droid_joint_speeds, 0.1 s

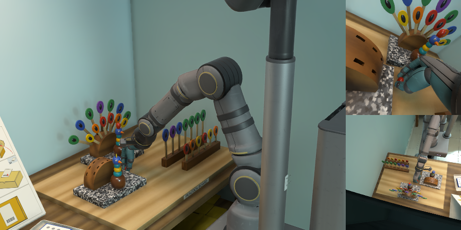R joints -7 15 -15 118 -9 10 37, 527 -47 34, 10 18 -98, 87 -50 0, 8, tips 13 29 104, 18 50 105, 3 50 105. Torso joints 473. Base. Camera -407 950 717, 56 -75 -35, -81 -59 -2

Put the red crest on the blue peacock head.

[0.00, 0.00, 0.00, 0.00, 0.00, 0.00, 0.00, 1.00, 0.000, 0.009, -0.004, 0.000, 0.000, 0.000, 0.000, 0.000, 0.000, 0.000, 0.000, 0.000, 0.00]
